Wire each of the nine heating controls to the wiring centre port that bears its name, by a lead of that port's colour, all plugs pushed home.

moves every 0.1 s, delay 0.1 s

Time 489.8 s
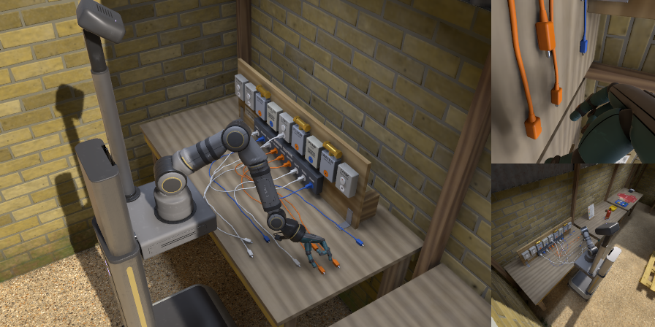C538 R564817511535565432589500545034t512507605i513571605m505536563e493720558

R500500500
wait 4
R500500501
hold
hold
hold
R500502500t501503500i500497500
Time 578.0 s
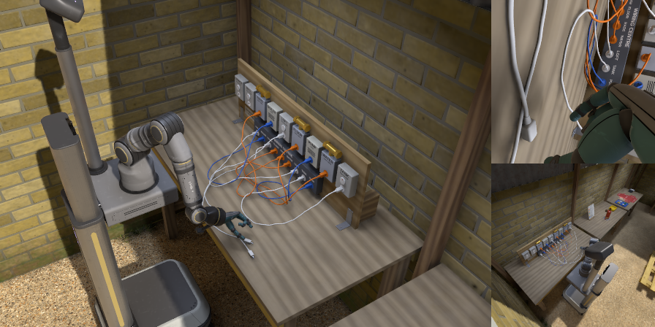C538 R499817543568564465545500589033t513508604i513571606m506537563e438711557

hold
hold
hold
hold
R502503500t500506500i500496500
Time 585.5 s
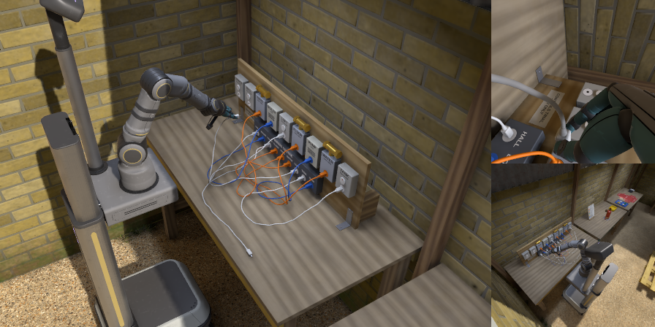C538 R485779685570566526464501593004t512526604i513548606m506537553e427695600

R506506553501491501500
R513509546500491501500
R518511540500492500500
R522510532501494499500
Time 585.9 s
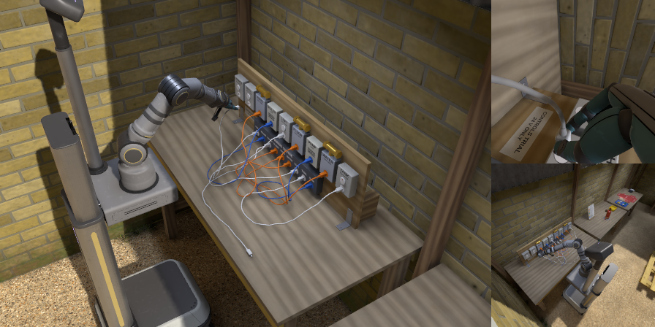C538 R487782704566567534454501589004t512526604i513548606m506537553e443708604

R523507523501495499500
R518502511501497500500
hold
R502499500
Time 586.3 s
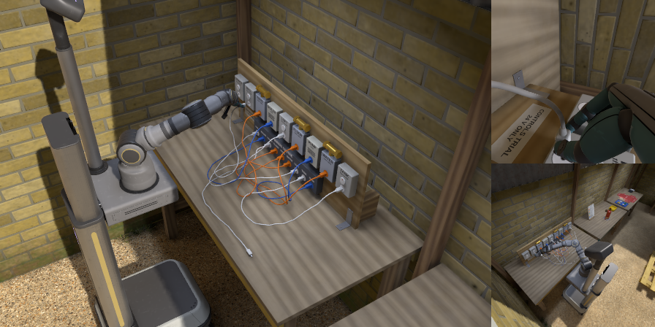C538 R493784710565567537450500587004t512526604i513548606m506537553e457726600

hold
hold
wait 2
R500499498
hold
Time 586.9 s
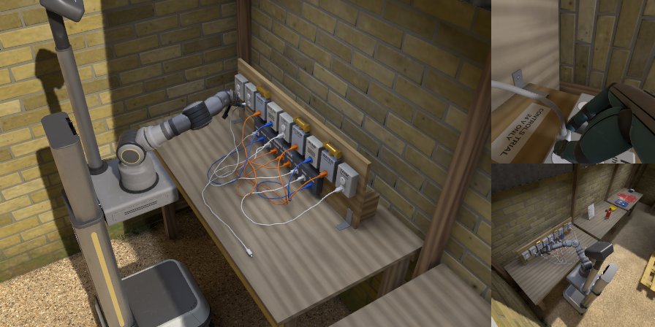C538 R493784710565567537450500587004t512526604i513548606m506537553e457726600

hold
hold
R502500501499502501500t503513496m500501499
R504500502499503503500
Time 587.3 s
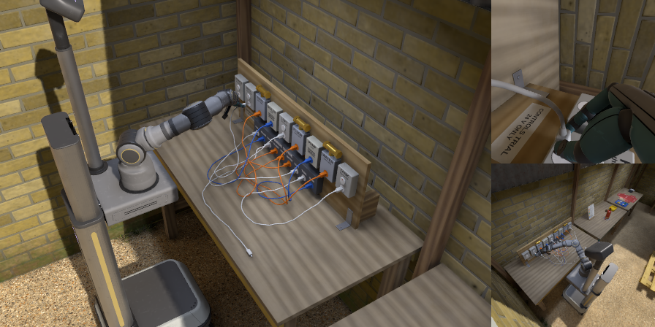C538 R493784710565567537451500587004t512526604i513548606m506537553e456726600

R504499503
R504499502
R504499502
R505499501
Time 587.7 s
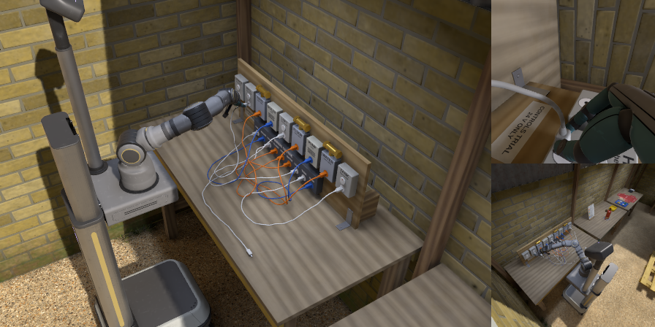C538 R495784711564569535452500588004t513527604i513548606m506538552e457728601

R505499502
R505500501
R504500501
Rt500512496
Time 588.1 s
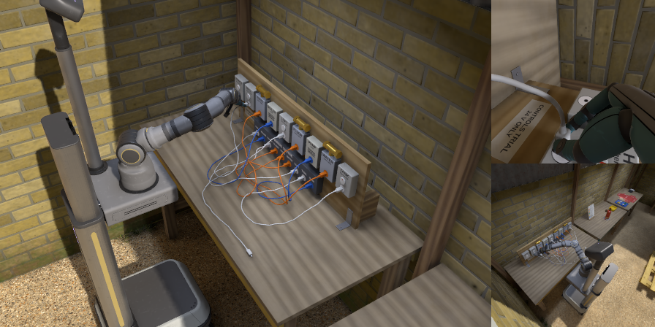C538 R496784712564569535452500588004t514527604i513548606m506538552e458730601

hold
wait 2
R506500500t500519493i504480491m500499501
R509500499t501528488i506472485
R512500499t501529487i506471484
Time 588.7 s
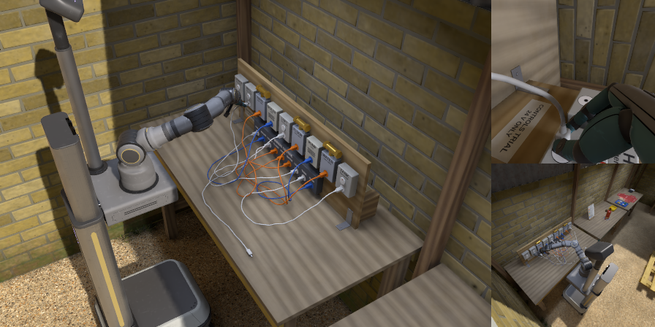C538 R496784712564569535452500588003t514527604i513548606m506538553e458730601

R515500500
R517501501
R517501502500501499500t503529487m500501499
R516502502
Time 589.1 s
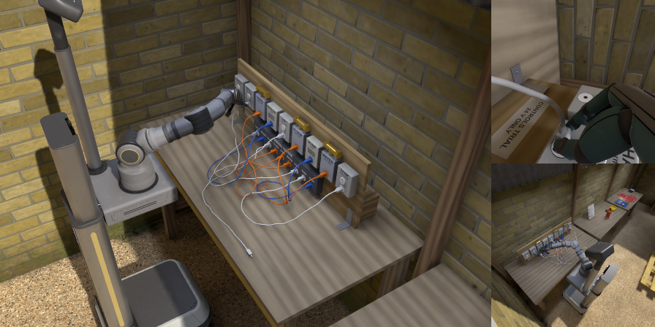C538 R497783712563569535451500587002t514528604i514548606m506537553e459733601

R515502502
hold
hold
R507501500t501522491i504477489
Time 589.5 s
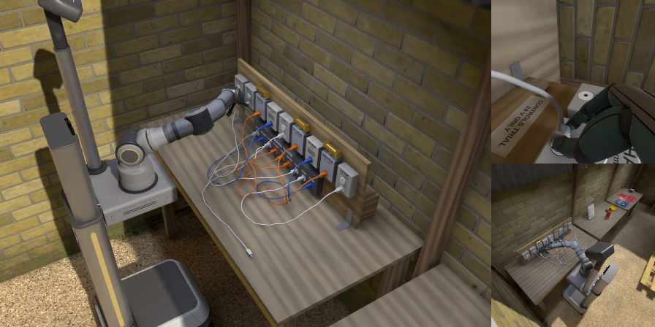C538 R498784713563569535451500587002t515528604i514548606m506538552e459734602

R503500501t500508498i501492497
R501500500t500499500i500501500
R500500499t500499500i500501500
R499500498t500499500i500502500
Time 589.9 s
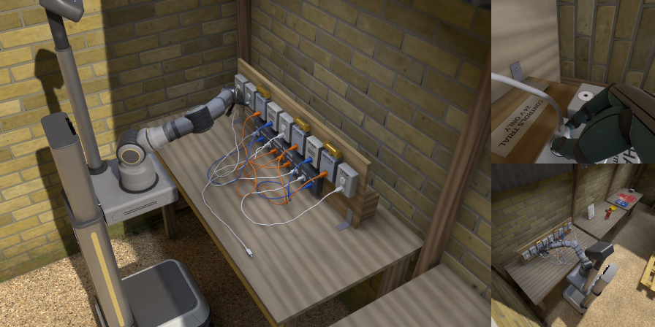C538 R498783713564569535452500588006t515526605i514550606m506538552e458731602

R497499497t500498500i500502500
R491492494t500495499i500506499m500500501
R483483489t499489500i499512499m500499505
R477476480500502500500t498485500i499515499m500498506e485462483
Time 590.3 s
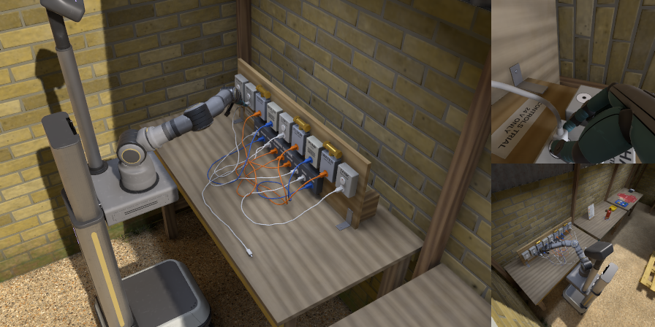C538 R496782711564568535452500588010t515523604i514554606m506538553e457729601

R476475472500504500500t498485500i499515500m499498506e476453482
R482484464499506500500t499491500m499500505e463445488
R488494459499508500500t499496500m500500504e444438506
R494499453499511500500e432442516
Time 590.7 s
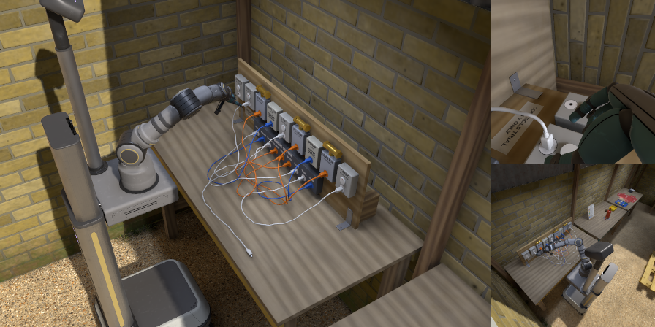C538 R487775698566569530458501591033t513508604i513570605m505537561e443706596

R498497446500514500500e433454512
R500496439500516500500m500500501
R501498436500516499500
R502501435500516499500
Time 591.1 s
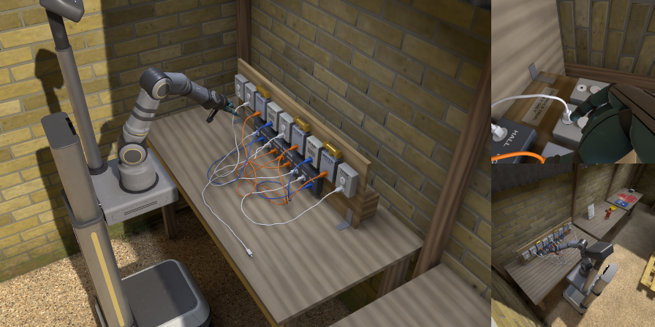C538 R487774677571568517476500597033t513508604i513571605m506536562e421692598

R504504436499516499500
R507507437499517500500
R511510438499517500500
R514512439499517500500
